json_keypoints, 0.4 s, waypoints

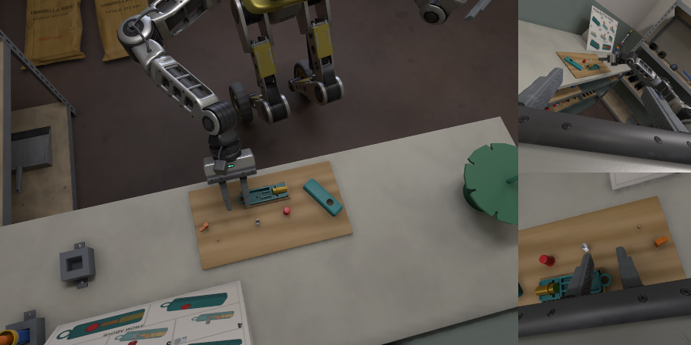R 577 -423 68, 71 -10 -70, -15 -99 0, 33. L 376 174 291, 43 -89 -13, -81 -45 39, 110. Camera 788 -470 869, -31 14 -94, 38 92 2
{"right": {"points": [492.6, -410.6, 152.1, 581.1, -397.0, 68.0, 573.2, -448.9, 67.8]}, "left": {"points": [323.9, 281.3, 306.6, 323.1, 145.1, 315.8, 428.0, 203.2, 265.6]}}

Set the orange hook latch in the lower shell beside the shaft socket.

{"right": {"points": [508.2, -406.5, 151.1, 595.0, -434.2, 68.7, 565.0, -477.4, 68.4]}}
